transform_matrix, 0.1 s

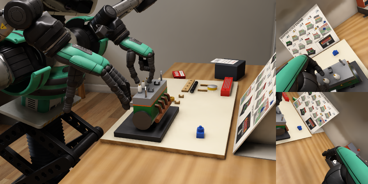R 459 -398 1027, 0 1 -100, 87 50 1, 96, tips 15 -12 123, 21 106 124, 4 106 125, -13 107 122, -28 104 102. L 434 -56 973, 4 2 -100, -98 -17 -4, 11, tips 15 -28 124, 15 -65 126, 7 -44 67, -10 -42 60, -22 -40 54. Base. Camera 759 -907 1256, -35 87 -34, 93 36 -6
right matrix: -0.498 0.867 0.005 0.459 0.867 0.498 0.006 -0.398 0.003 0.007 -1.000 1.027; gripper: 0.096; thumb: 0.015 -0.012 0.123; index: 0.021 0.106 0.124; middle: 0.004 0.106 0.125; ring: -0.013 0.107 0.122; little: -0.028 0.104 0.102
left matrix: 0.176 -0.984 0.038 0.434 -0.984 -0.175 0.017 -0.056 -0.010 -0.040 -0.999 0.973; gripper: 0.011; thumb: 0.015 -0.028 0.124; index: 0.015 -0.065 0.126; middle: 0.007 -0.044 0.067; ring: -0.010 -0.042 0.060; little: -0.022 -0.040 0.054
base: 0.000 0.000 0.000

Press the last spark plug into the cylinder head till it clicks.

right matrix: -0.498 0.867 0.004 0.459 0.867 0.498 0.006 -0.398 0.003 0.007 -1.000 1.028
left matrix: 0.175 -0.984 0.012 0.444 -0.984 -0.175 0.007 -0.054 -0.005 -0.013 -1.000 0.984; gripper: 0.012; index: 0.015 -0.066 0.126; middle: 0.007 -0.044 0.073; ring: -0.010 -0.040 0.065; little: -0.021 -0.039 0.058
